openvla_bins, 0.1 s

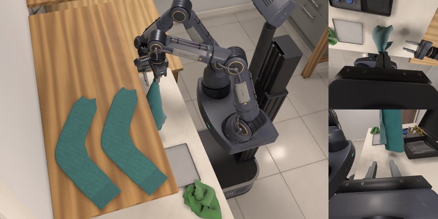R -62 -137 1725, 24 95 -20, -96 20 -18, 37. L -32 -131 1465, -2 57 82, -35 -78 53, 2. Base. Camera 1466, 3 -57 -82

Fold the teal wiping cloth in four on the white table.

128 128 128 128 128 128 85 128 128 128 128 134 137 0 128 128 128
